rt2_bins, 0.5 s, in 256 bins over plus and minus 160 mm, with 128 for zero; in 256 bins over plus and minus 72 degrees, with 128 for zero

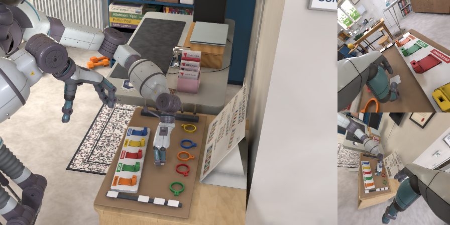R 476 -341 524, 0 0 -100, 72 70 0, 119, tips 21 -14 152, 30 130 154, 6 130 155. L 679 47 20, 1 -3 -100, 4 100 -3, 18, tips 24 -31 133, 25 -85 136, 9 -54 93. Camera 739 -1412 1230, -2 84 -55, 100 4 3

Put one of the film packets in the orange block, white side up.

0 128 128 128 128 128 128 0 128 128 128 128 128 128 128 128 128 128 128 121 128 128 128 217 128 128 128 128 128 128 128 128 128
